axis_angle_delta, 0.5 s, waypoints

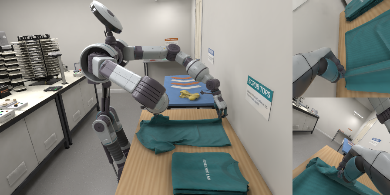R 320 21 115, 0 32 -95, 1 95 32, 0, tips 21 45 153, 30 62 154, 8 60 154. L 810 69 76, 10 20 -97, -42 90 14, 0, tips 21 -51 153, 31 -61 154, 7 -63 154. Base. Camera 436 -1324 763, -13 93 -35, 99 11 -7

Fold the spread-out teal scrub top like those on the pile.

right position: -0.1 -3.5 -2.9; gripper: 0.1; thumb: 0.4 3.5 -1.5; index: -0.2 -2.3 -1.1; middle: -0.1 -1.1 -0.6
left position: 0.0 -1.9 -1.5; rotation: 0.88 0.43 0.21 2.5; gripper: 0.0; thumb: 0.5 -3.4 -1.7; index: -0.3 2.3 -1.2; middle: 0.0 1.1 -0.6
base: 0.0 0.0 0.0
